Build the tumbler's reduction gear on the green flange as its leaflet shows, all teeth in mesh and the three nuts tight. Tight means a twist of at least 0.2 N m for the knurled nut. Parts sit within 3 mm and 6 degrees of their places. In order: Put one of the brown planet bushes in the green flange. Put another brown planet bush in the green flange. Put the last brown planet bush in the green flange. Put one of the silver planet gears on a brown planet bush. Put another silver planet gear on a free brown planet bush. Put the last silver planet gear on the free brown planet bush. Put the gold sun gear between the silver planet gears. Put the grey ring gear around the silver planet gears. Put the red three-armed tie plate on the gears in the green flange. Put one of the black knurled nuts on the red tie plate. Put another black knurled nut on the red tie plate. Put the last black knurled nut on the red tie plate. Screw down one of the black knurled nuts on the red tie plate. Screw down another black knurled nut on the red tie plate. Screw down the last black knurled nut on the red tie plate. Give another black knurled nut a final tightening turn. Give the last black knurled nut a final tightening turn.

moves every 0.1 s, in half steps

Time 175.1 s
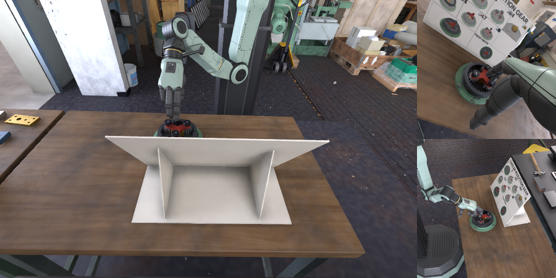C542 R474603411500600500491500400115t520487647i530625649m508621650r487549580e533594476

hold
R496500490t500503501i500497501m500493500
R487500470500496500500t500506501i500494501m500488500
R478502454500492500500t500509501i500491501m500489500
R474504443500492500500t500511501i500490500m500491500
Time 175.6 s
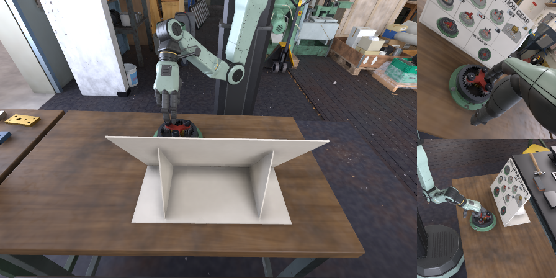C542 R470603403500600500495500400102t520495649i530617651m508614650r487549580e529594472

R474502443500492500500t500511500i500490499m500491500
R478502454500492500500t499511500i500490500m500490500
R487502470t500510500i500490500m500489500
Rt500510500i500490500m500489500
Rt500510500i500490500m500489500
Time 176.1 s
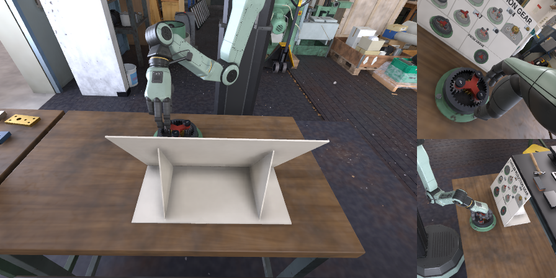C542 R466604395500600501500501400069t520511649i530601650m508597650r487549580e521592466

Rt500509500i500490500m500489500
R500500500t500509500i500489500m500489500
Rt500509500i500489500m500495500
Rt500510500i500493500m500495500
Rt500509500i500495500m500496500
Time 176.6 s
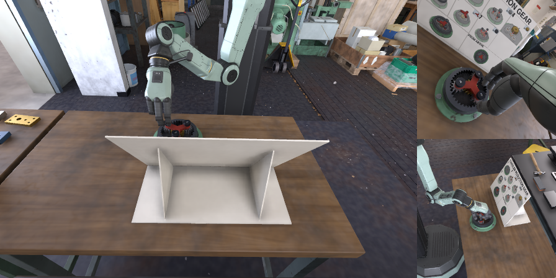C542 R466604395500600500499500400042t520525649i530586650m508586650r487549580e521592466

Rt500501499m500497499
Rt501509498i500492499m500493498r500500498
Rt500502500i500498500m500499500r500499500
Rt500505499i500498499m500499500r500500499
Rt499499501i500502500m500503501r500500501
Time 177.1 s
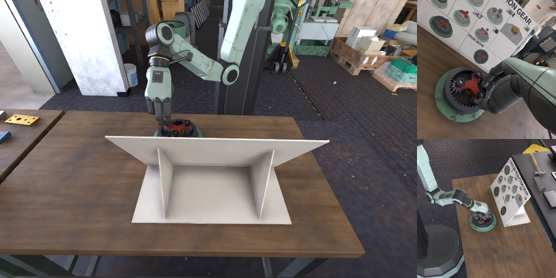C542 R466604395500600500499500400031t520531648i530581650m508581649r487548579e521592466

R500506500499498502500
R500514500
R502518501t500499500
R500516500
R500508500
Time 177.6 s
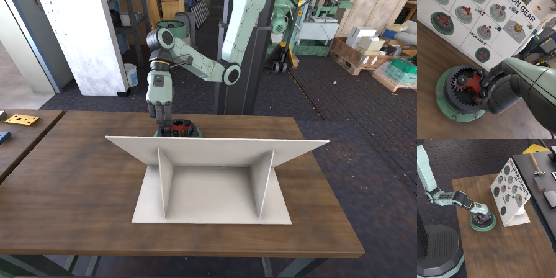C542 R466608395500600500500500400034t519530649i530582650m508583650r487548580e523592467

R500502500
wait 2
R500502500t500503500i500498500m500497500
Rt500505500i500496500m500495500
R500502500
Rt500504500i500496500m500495500
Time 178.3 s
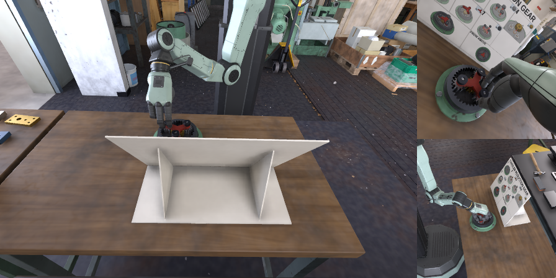C542 R466608395499600500500500400025t519534649i530579650m508578650r487548580e523592468

Rt500504500i500496500m500495500
Ri500496500m500495500
Rt500499500i500496500m500495500
Rt500501500i501500500m500499500
R500500500500512500500t501512497i499496499m500496498r500500498
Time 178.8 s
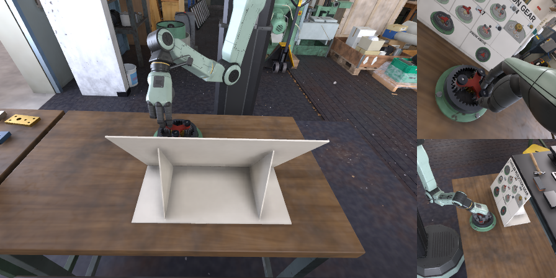C542 R466608395500600500499500400021t519535649i531575650m508574650r487548580e523592468

R500500500500524500500t502523493i499491497m499491496r500500496
R502500501498528499500t503530489i498487495m499488494
R500500500498528499500r500500496
R499500497500528500500t506528490i498487496m500486494r500500497
R501498498502528501500r500500497
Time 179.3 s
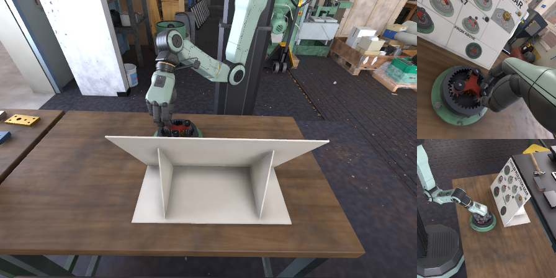C542 R466608395500600500473500404016t516538648i531573649m508573649r487548574e529593470

R501498498500528500500t508528490r500501497
R501500498499528502500t509528490r500501497
R501500498499528502500
R501498498500530500500t512529490i497489496r500501497
R501498498500530500500
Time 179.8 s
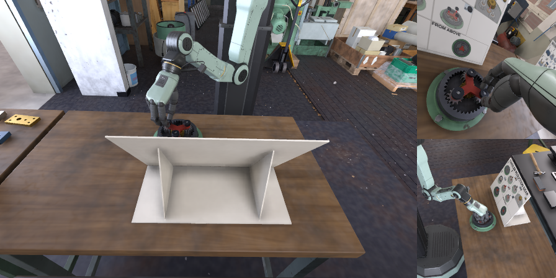C542 R466608395500600500448500415015t514538648i531572649m509572649r487550570e533594472

R501500498500528500500
R501500498500528500500t514529490i497488496r500501498
R501498498500530500500
R502498496500530500500
R502500496500528500500t515529489r500501500
